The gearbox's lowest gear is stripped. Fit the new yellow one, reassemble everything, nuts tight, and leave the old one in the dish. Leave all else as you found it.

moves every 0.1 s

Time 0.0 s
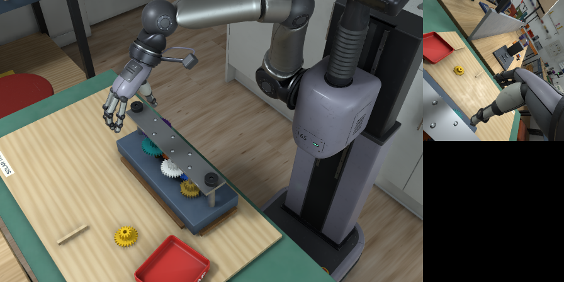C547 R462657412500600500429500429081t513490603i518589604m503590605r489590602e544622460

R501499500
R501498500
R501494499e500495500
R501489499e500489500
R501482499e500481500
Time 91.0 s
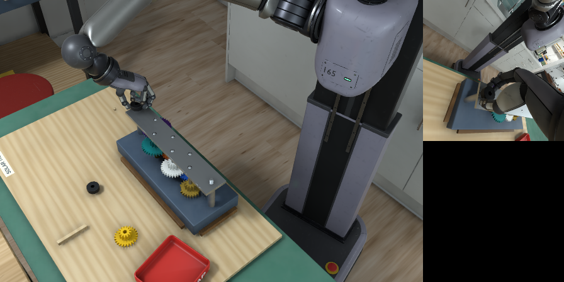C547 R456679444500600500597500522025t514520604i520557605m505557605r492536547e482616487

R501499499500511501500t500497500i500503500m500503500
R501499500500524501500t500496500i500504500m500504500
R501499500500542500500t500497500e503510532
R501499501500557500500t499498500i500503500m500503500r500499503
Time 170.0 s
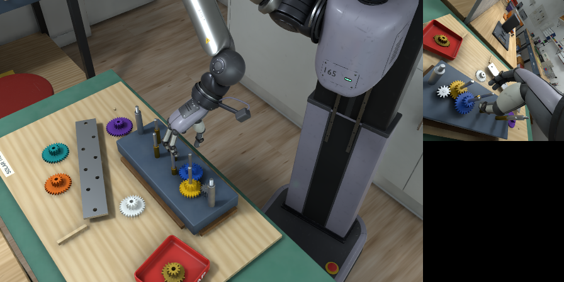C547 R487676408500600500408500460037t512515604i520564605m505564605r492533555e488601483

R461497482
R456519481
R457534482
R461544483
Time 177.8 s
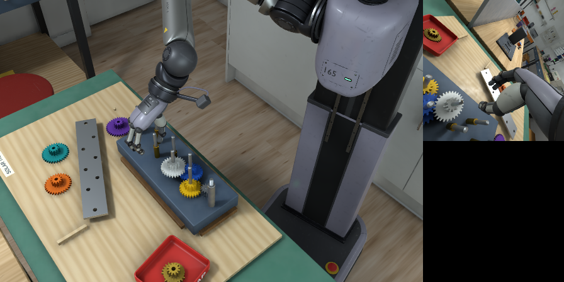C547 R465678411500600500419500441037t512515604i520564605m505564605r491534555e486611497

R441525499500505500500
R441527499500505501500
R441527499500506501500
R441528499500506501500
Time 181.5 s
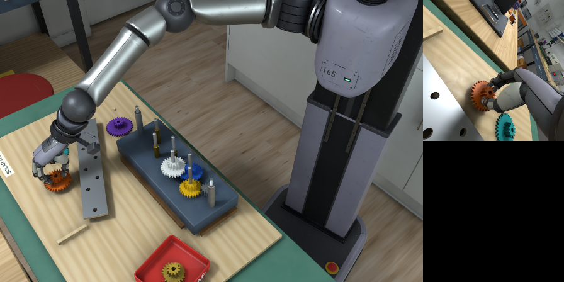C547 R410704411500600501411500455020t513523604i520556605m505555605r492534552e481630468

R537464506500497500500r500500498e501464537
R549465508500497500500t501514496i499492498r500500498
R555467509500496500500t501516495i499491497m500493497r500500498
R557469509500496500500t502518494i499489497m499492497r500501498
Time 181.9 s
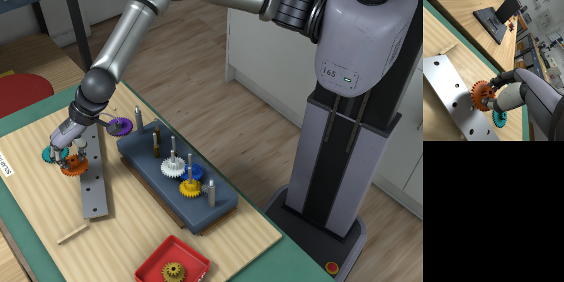C547 R422694413500600500412500452019t513524604i520556605m505555605r492534550e482617482

R557469509500496500500m499491497r500501498
R557469509500497499500t502518494i498490497e509493542
R557469509500497499500r500501499
R557470509500496499500
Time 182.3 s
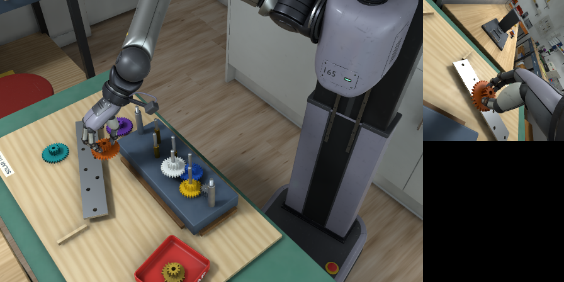C547 R444682416500600500414499448018t513524604i520554605m504554605r492535548e485613497

R557471508501496500500
R559477508501496500500e507510527
R560485509501496499500e504520523
R557495509e501527519
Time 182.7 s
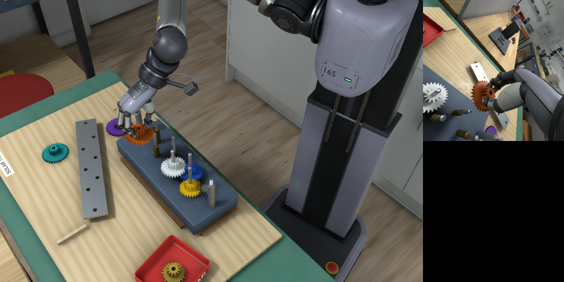C547 R464674419499600500417499444018t513524604i520554605m504554605r492536547e488617507

R551502508501497499500e499525512
R538506506e499516507
R525507503500498500500e500508503
R513505501t501512497i498494498m501495498r500500499
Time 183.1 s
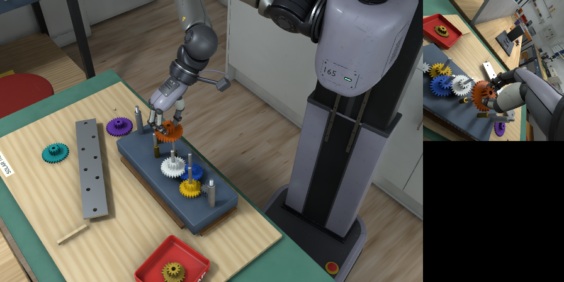C547 R478675422500600500419500442018t513524604i520554605m504554605r492536547e487623511

hold
hold
R501500500
hold
hold
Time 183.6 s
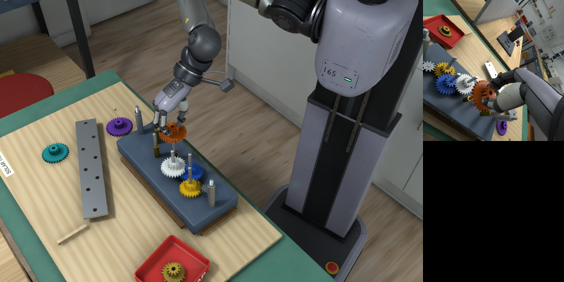C547 R480676422500600500419500441019t512524604i520555605m505555605r492536546e487624511

R501501499
R501503498501499500500
R501506498
R501510498
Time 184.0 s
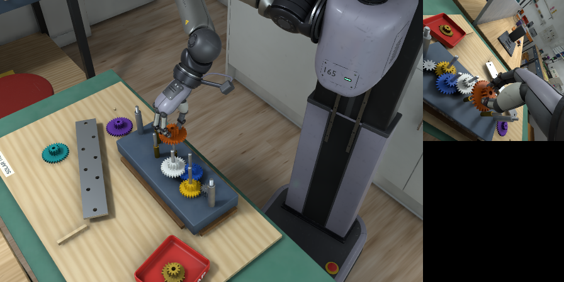C547 R480677422500600501419500441019t512524604i520555605m505555605r492536546e487623510

R501515499
R501519500
R501522500
R501522499
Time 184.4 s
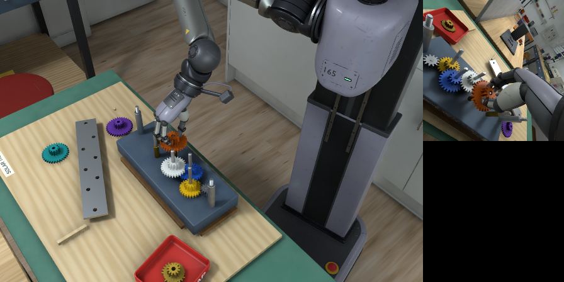C547 R480684422500600501419500441019t512524604i520555605m505555605r492536546e487623509

R501520499
R501516499
R501513500
R501510500
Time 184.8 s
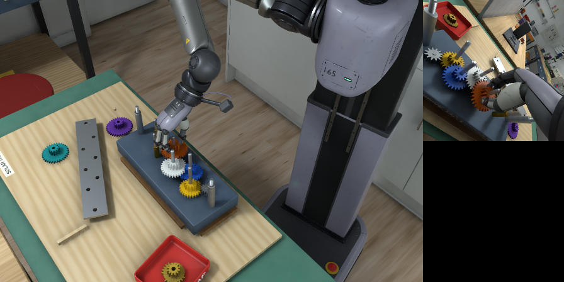C547 R480690422500600501419500441019t512524604i520555605m505555605r492536546e486623507

hold
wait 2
Rt500510497i499495499m500497499
Rt500503500i500498500m500499500
Rt500499500i500501500m500501500
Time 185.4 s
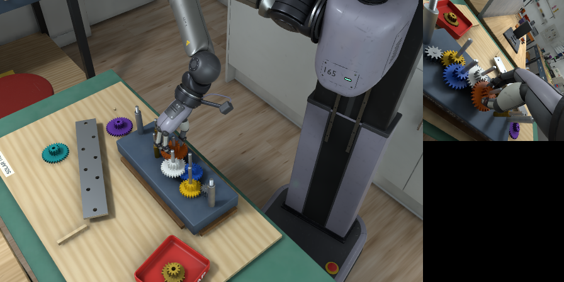C547 R480691422500600501419500441019t512524604i520556605m505555605r492536546e486623507

Rt500498500i500502500m500502500
Rt500497500i500503500m500503500
R501497499t500496500i500504500m500504500
R501487500500501500500t500493500i499508500m500507500r500499504
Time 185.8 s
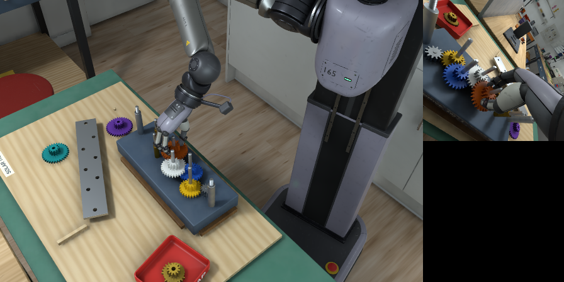C547 R480691422500600501419500441026t512520604i520559605m505559605r492536546e486623507

R499475500i500505500r500498506
R491462501500503500500m501503500r500498507
R480457503500505500500
R464466506500506500500r500500503
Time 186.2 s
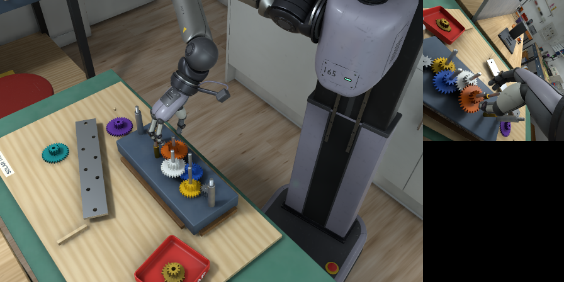C547 R478682422500600500418500443036t512515604i520564605m505564605r492534553e487623510

R451483508500506500500
R444501509500506500500
R443514510500507500500
R444521510500507501500
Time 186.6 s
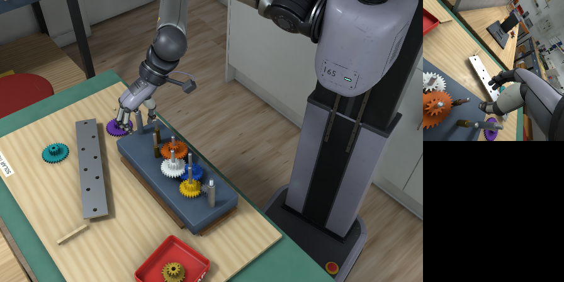C547 R461677425501600500414501449037t512514604i520564605m506564605r492534555e488626512

R445524510500506501500
R445524509500506501500
R445525509500506501500
R445525509500507501500
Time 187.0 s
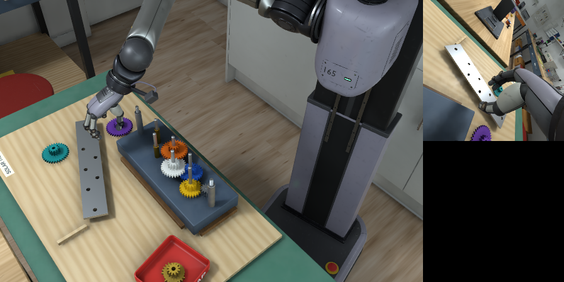C547 R438687429501600500410501457037t512514604i520564605m506564605r492534555e486623507

R445525509500506501500
R445525509500506501500
R446524508500506501500
R448523507499506501500
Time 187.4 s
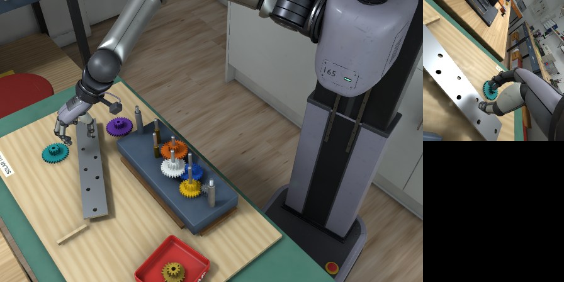C547 R419696432501600501407501464037t512514604i520564605m506564605r492534555e483621495

R452522506499506501500
R460519506499505501500
R470516504500504501500
R483510503
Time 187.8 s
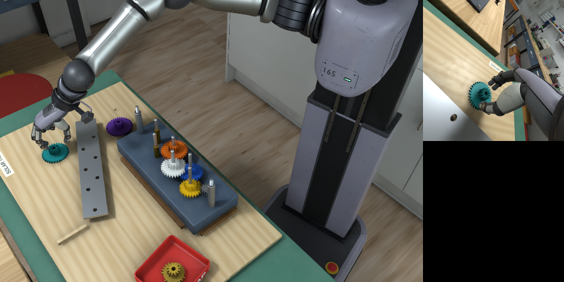C547 R403703435500600500405501470037t512514604i520564605m506564605r492534555e480627483

R493504501
hold
hold
hold
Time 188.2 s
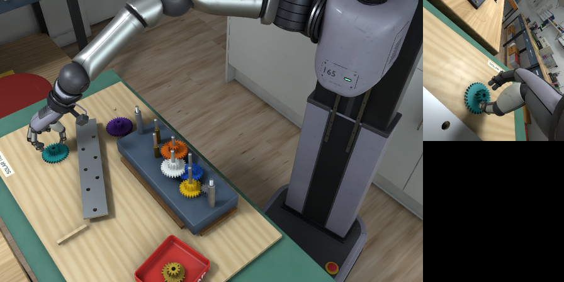C547 R401704435500600500404500470037t512514604i520564605m506564605r492534555e480629481

R502509500500499500500t501505500i500495500m500495500
R502516500500498500500
R502515501t500505500i500495500m500495500
R502508501t500504500i500495500m500495500
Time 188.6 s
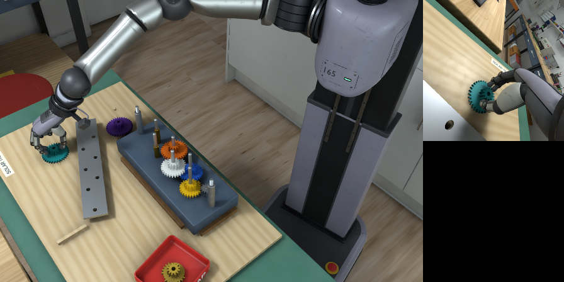C547 R401708435500600501405500469028t513519604i520559605m506559605r492534555e480631480

Rt500504500i500495500m500495500
Rt500504500i500495500m500495500
Rt500501500i499499500m500499500
Rt501508498i499496499m500497499
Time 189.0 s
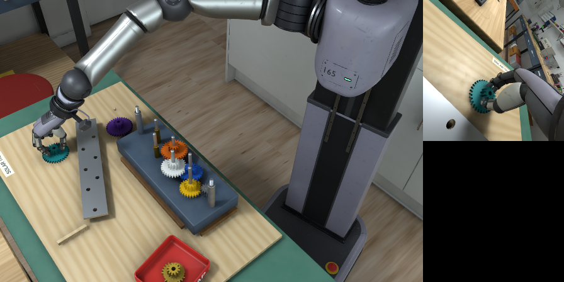C547 R401709435500600500405500469022t513521605i520556606m506555606r492534555e480632480

Rt501517495i498493498m499494497r500500498
Rt502521493i499490497m499491496
R501496500r500500497
R502492499t502519493i498488496m500490496
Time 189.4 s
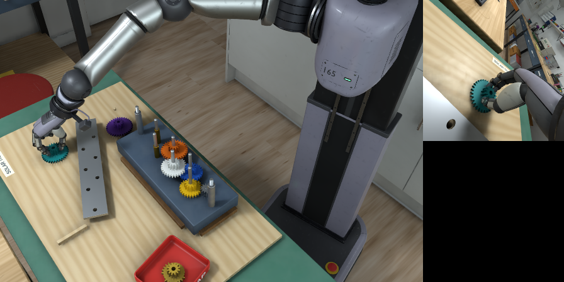C547 R401709435500600500405500469018t513524604i520555605m505554605r492534553e480631480

R504482499500499500500t502519494m500489496r500500498e501493511
R510472499500497500500r500500498
R526466497500495500500
R544465493500494500500t501519494m500490496r500500498
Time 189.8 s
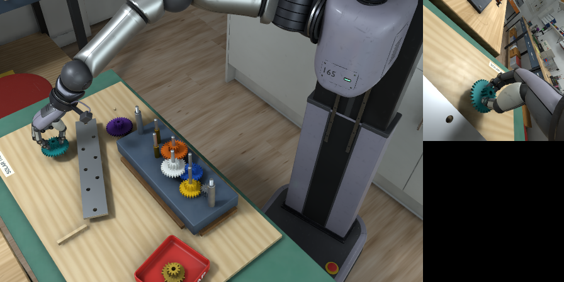C547 R404701435500600501406500466017t513524604i520554605m504554605r492534550e480627486

R557466491500493500500
R562467490500492500500i499490497r500501498
R563468490500492500500e512501544
R563468489500492500500e512511541
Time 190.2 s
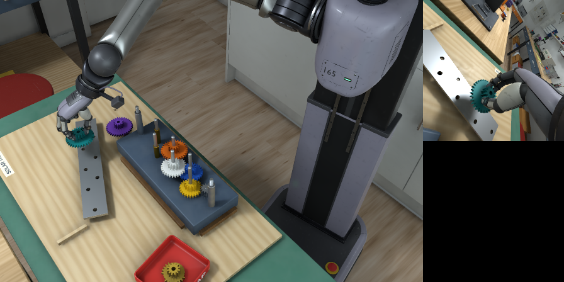C547 R425690432500600500409500458017t513524604i520554605m504554605r492535548e484621502

R563468489500492500500
R563468490500492499500t501520493r500501499
R563469490500492499500
R562471490501492499500
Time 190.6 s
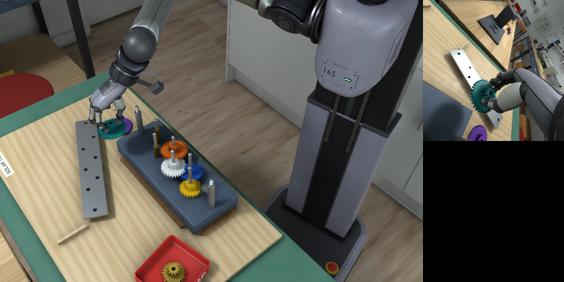C547 R446679428499600500414499449017t512524604i521554605m505554605r492536547e488627512

R560479490501493499500
R556490491501493499500
R543502493500494499500
R529508495
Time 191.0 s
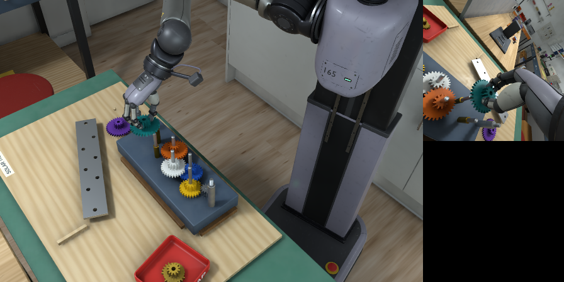C547 R464674425499600500418500443017t512524604i521554605m505554605r492536547e489629514

R515508497
R507504498501499500500
hold
hold
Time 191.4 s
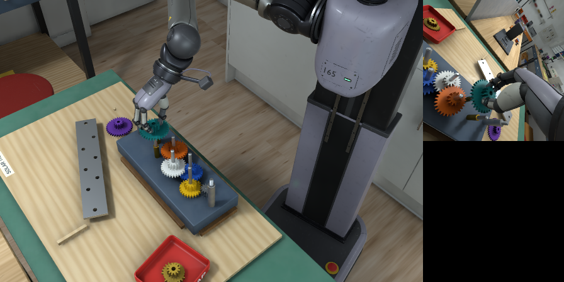C547 R469676424500600500419500441017t512524604i521554605m505554605r492536547e488628514

hold
hold
hold
R500500499
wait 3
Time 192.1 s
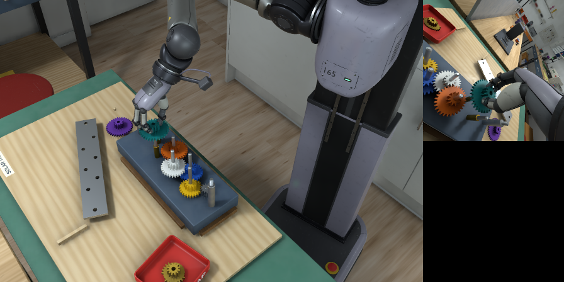C547 R469676424500600501419500441017t512524604i521554605m505554605r492536547e488628514

R501501499e499506501
R501503499500501500500e499506500
R500506499e499504500
R500510499e500500501
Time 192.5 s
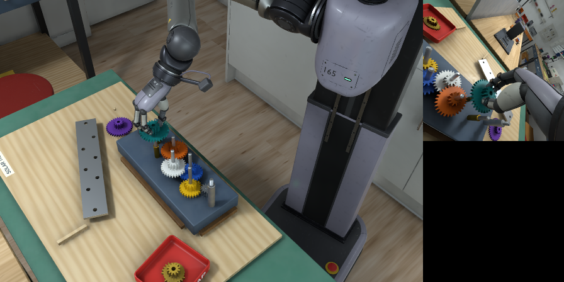C547 R469677424500600501419500441017t512524604i521554605m505554605r492536547e488629514

R501517499
R501524500
R501523500
R501519500
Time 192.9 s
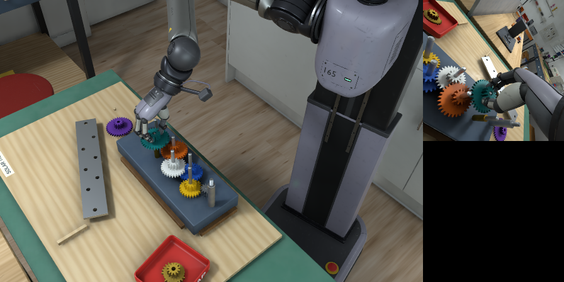C547 R469685424500600501419500441017t512524604i521553605m505554605r492536547e488629513

R501514499
R501511500
hold
hold
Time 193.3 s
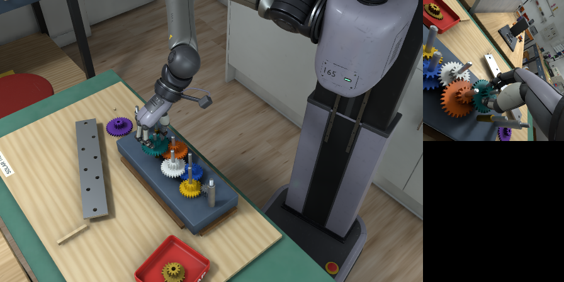C547 R469689424500600501419500441017t512524604i521553605m505554605r492536547e487629512

hold
Rt502515496i498492498m500493497
R501499499t501505499i499497499m500497499
Rt500499500i500501500m500501500
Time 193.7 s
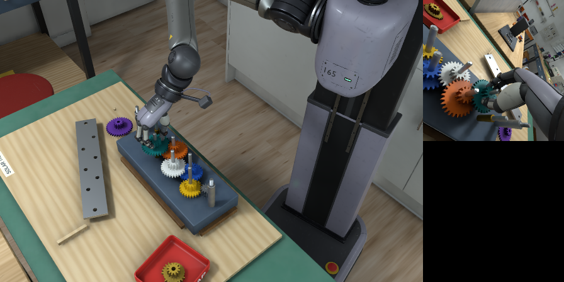C547 R469689424500600501419500441019t512522604i520554605m504554605r492536547e487629512

Rt500498500i500502500m500502500
Rt500498500i500503500m500503500
R501497499t500497500i500504500m500504500
R501488500500501500500t500493500i500508500m500509500r500499504
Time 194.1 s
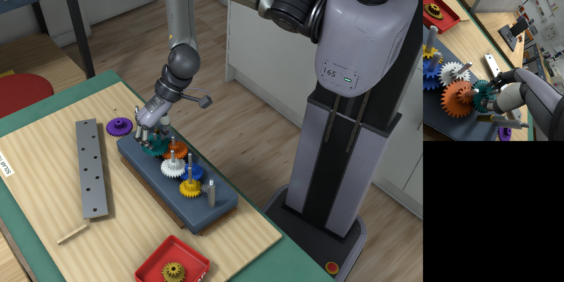C547 R469688424500600501419500441026t512519604i521558605m504558605r492536547e487628512

R499476501500502500500t500494500m501507500
R492465510499505500500i499504500r500499505
R484460520500508500500r500499504
R474467532500510500500r500499504e513538523
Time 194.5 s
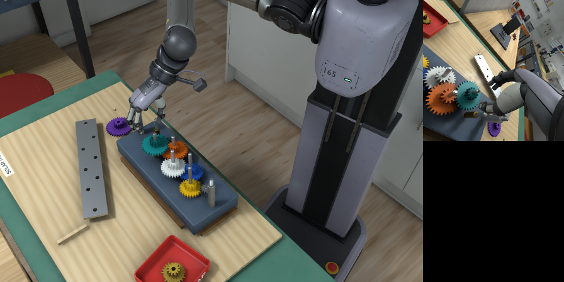C547 R466678427500600500416500446037t512515604i520564605m505564605r492534553e489633516

R467477540500511500500e516540522
R463488545501511500500e518542520
R463497546501511500500e518536516
R468515539501511500500
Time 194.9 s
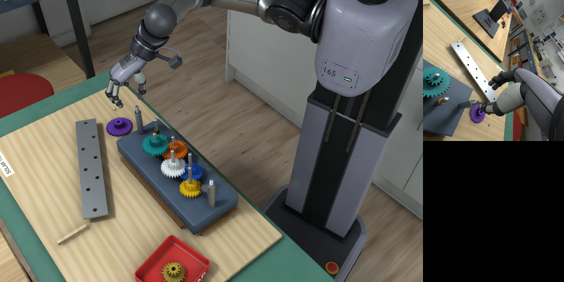C547 R454672442500600500410500457037t512514604i520564605m505564605r492534555e495647523

R474534532501511500500
R479548525501511501500
R482552522500511501500
R484552520500510501500e512515506
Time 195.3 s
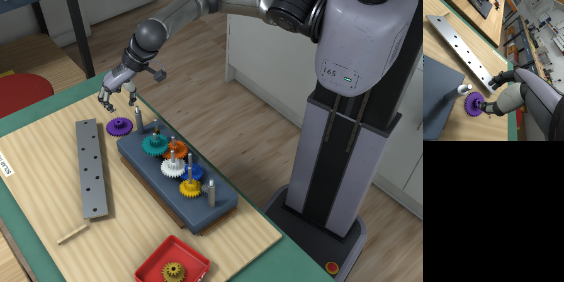C547 R444689453500600500404500471037t512514604i520564605m505564605r492534555e500654526

R485548518500509501500e509512504
R488540515500508501500e506509502
R491531512500506500500e504506501
R495518507500504500500e502504500
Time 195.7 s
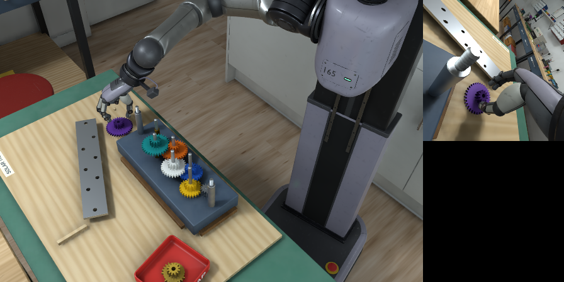C547 R440703458500600500402500480037t512514604i520564605m505564605r492534555e503658527

R498508503
hold
hold
hold
R500508498t501505500i500495500m500495500
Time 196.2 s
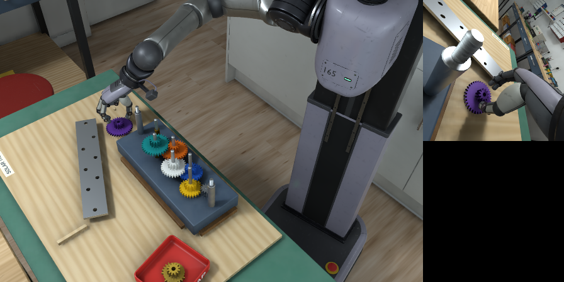C547 R439704459500600500402500481037t512514604i520564605m505564605r492534555e503658527

R500516498
R500515499t500505500i500495500m500495500
R500508499t500504500i500495500m500495500
Rt500504500i500495500m500495500
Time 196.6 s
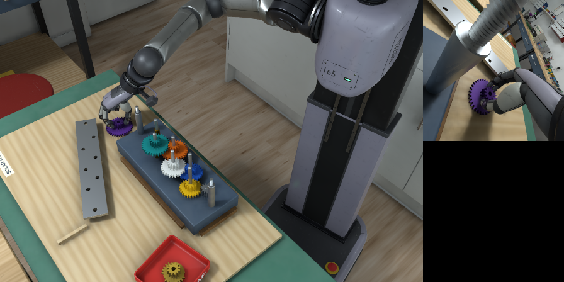C547 R439709458500600500402500481025t513520604i520557605m505557605r492534555e503658527

R501500499t500504500i500495500m500495500
Rt500500499i500499500m500499500
Rt501508498i500497499m500497499
Rt502516496i499493498m500493497r500500498
Rt502522494i499490497m499491496
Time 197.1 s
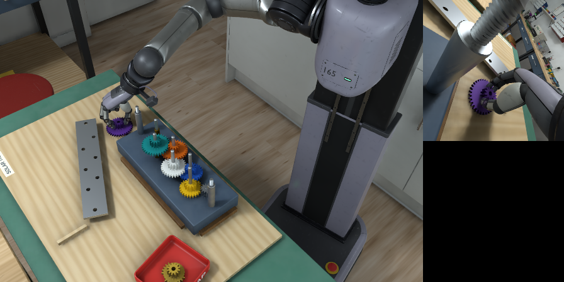C547 R439709458500600500402500481021t513521604i520555605m505556605r492534555e503658527

R501497499t502520494m499491496r500500497
R501493499t501520494i498489497m500489496
R502481498500499500500r500500498
R504469497500496500500i498489496r500500498
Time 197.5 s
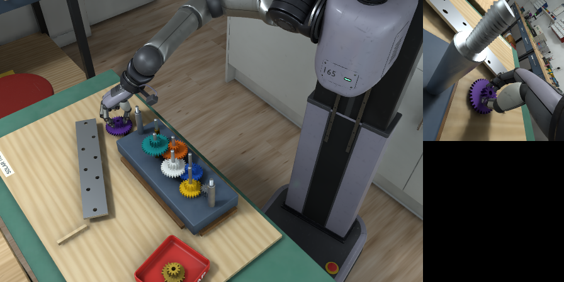C547 R439707458500600500402500481018t513524604i521554605m505554605r492534552e503658527

R508454494501493500500e501498502
R513443490501490500500t502519493r500500498
R515436488500488500500
R517435487500487500500r500501498
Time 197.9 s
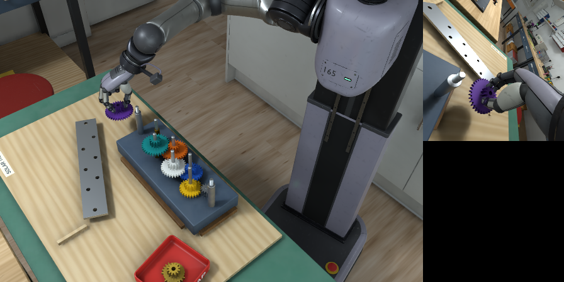C547 R443689456500600500404500470017t512524604i521553605m505554605r492534549e502656528

R519437485500488500500
R524443481500488500500
R534464473501488500500
R543488465501487500500r500501499
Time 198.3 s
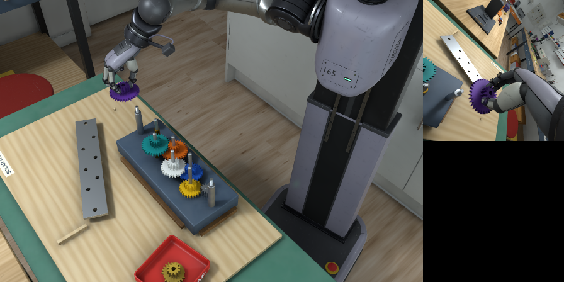C547 R451669449499600500410499456017t512524604i521554605m505554605r492535548e498651526

R547506463500488500500e492490494
R544515465500489499500e492491494
R534518474500492499500
R522517483500494499500
